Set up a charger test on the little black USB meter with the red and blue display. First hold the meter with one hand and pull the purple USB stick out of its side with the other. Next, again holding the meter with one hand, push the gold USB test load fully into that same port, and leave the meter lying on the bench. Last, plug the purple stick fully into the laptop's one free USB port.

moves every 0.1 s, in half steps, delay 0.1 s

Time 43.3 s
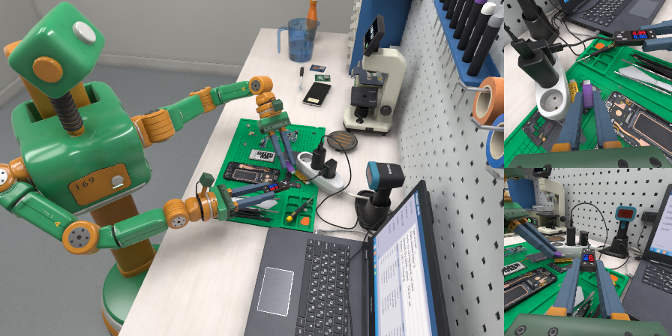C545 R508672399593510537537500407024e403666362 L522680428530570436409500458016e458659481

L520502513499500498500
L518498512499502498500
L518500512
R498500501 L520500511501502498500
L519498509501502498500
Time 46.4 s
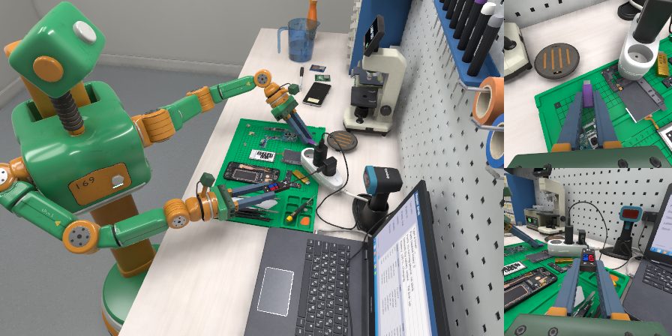C545 R508672400592510537537500407024e403666362 L540688463557570458441500419016e456659482

L496504501
L496504499
L496506499e503512495
L498498499e506498498
hold
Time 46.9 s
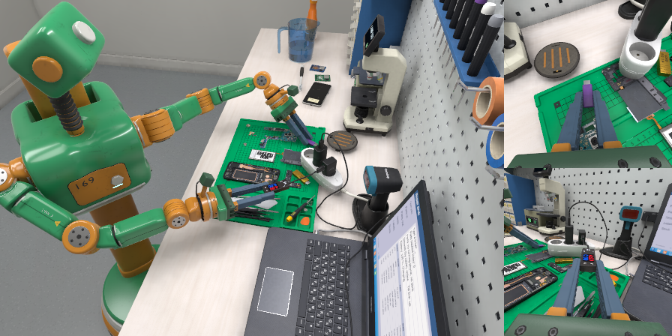C545 R507672400592510537537500407024e403666362 L540688464558570458441501419016e456660482

hold
hold
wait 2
L496498501499500498516
hold
hold
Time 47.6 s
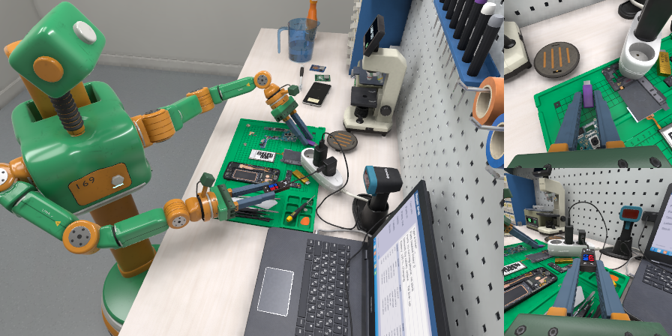C545 R508672400592510537537500407024e403666362 L540688464558570458441500419030e456659482

hold
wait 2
L496490499
L492478502
L488466501
L483458499500502500500
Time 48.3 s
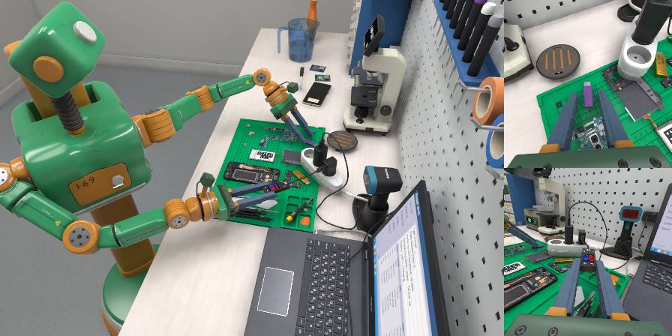C545 R508672400592510537537500407024e403666362 L539685464558570458441500419032e455659483

L473462485501508502500
L461470465502514501500
L450478450502520501500
L445486439501524504500
L452490434501524504500e498508499
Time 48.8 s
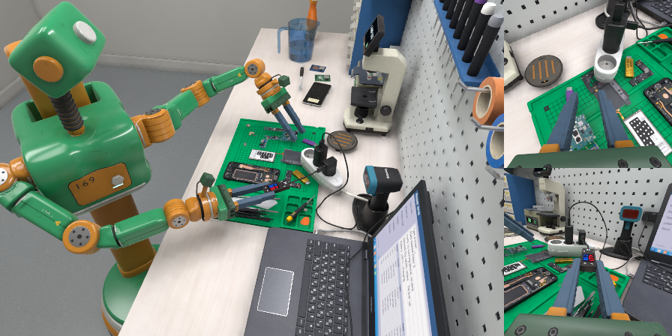C545 R508672400592510537537500407024e403666362 L530677456552572454432501426032e452656485

L463494436501522504500
L480498435501520502500
L495500437501516502500
L504500441501512502500
L508502446501510502500
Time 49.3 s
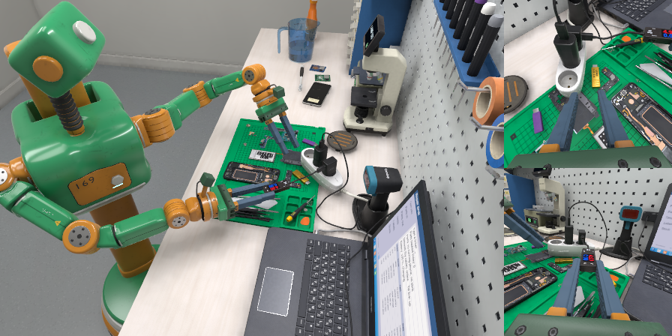C545 R508672400592511537537500407024e403666362 L524677439541574447421501439032e454655484

R496498501 L505500457498508501500
L502500470498506501500
L501498487
L499498496
hold
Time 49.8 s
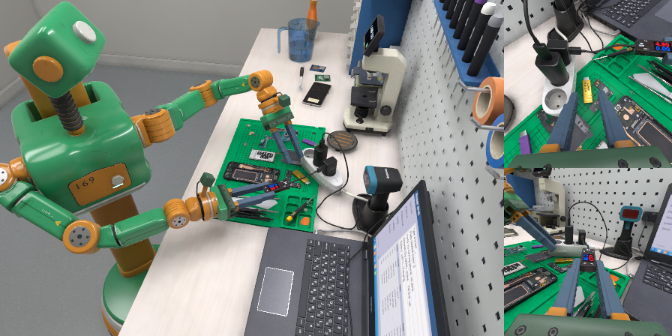C545 R508672400592510537537500407024e403666362 L525677431538575445418500443032e459654482

hold
L498500501499500498495
L499504498
L499506496
L501506496500498500500
L501508498
